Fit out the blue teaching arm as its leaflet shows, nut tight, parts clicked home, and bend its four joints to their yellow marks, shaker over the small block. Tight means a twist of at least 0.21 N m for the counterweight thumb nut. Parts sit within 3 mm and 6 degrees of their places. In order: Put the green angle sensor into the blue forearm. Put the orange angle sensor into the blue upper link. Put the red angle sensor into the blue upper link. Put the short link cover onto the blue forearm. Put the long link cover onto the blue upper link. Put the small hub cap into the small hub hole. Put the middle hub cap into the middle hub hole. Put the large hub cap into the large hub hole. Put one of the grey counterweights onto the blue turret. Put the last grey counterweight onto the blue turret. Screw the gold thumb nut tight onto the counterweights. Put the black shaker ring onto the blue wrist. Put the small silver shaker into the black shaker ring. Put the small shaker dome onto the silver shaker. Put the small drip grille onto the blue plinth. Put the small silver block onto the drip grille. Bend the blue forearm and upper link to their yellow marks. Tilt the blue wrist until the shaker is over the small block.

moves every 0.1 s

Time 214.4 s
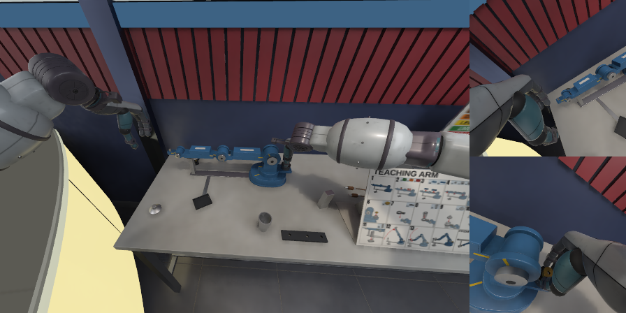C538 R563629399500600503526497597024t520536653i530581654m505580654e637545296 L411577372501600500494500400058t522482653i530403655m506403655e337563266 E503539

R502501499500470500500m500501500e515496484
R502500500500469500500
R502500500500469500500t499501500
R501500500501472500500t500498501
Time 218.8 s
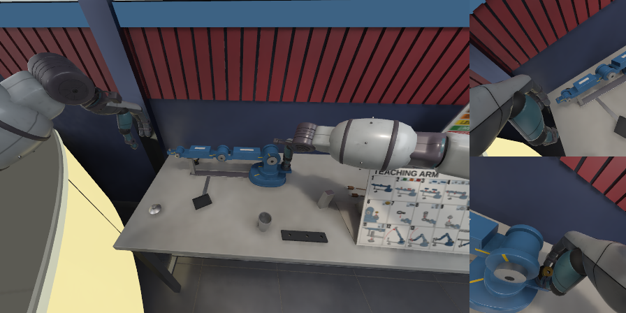C538 R563628399499600503532498595021t520538653i530580654m505579654e638545294 L411577372500600500494500400058t522482653i530403655m506403655e336563266 E503539

R500500501500519499500t503512497i500492498m501497499
R500500501500508499500t503513497
hold
Rt503511497i500493498m500498499
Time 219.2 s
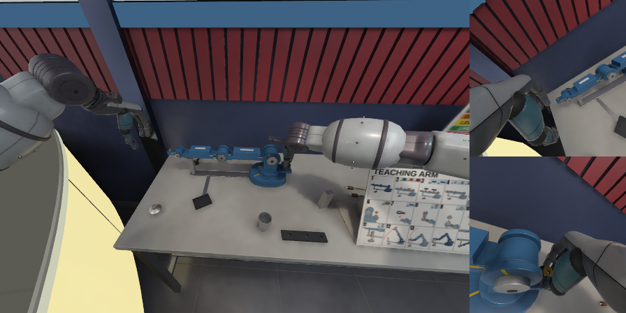C538 R563629399500600503543497590021t521538653i530579654m506579653e635546298 L411577372501600500494500400058t522482653i530403655m506403655e336563266 E503539

Rt502509498i500495499
R500500501500496500500t501503500i500498500m500499500
R500500501500491500500t500499500i499500500m500501500
R500500501500482499500i500501500e510495490
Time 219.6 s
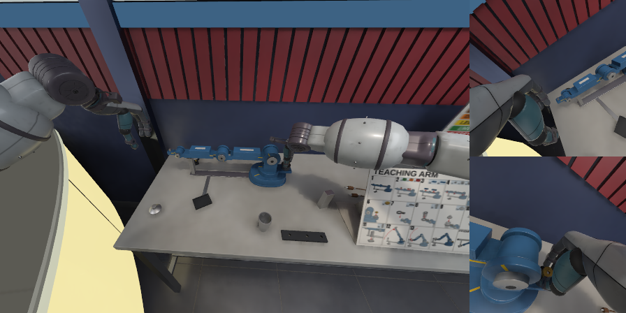C538 R563628399500600503535497594024t521536653i530580654m506579653e636546297 L411577372501600500494500400058t522482653i530403655m506403655e337563266 E503539

R500500500500474499500m500502500
R501500499500470499500t500501500i500501500
R502501499500469500500e514495484
R502501500500469500500i500499500
